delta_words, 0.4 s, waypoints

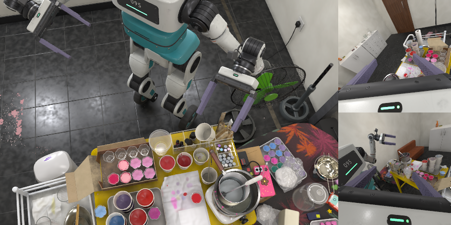R -342 881 722, 84 32 -44, -54 40 -74, 128. L 152 897 407, -46 40 -79, -73 34 59, 128. Camera 1347, 0 90 43, 100 0 0

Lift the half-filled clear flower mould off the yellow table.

R right 0 L left 27 down 24 near 67 tipaway 3 ccw 10 tipleft 3 close 15
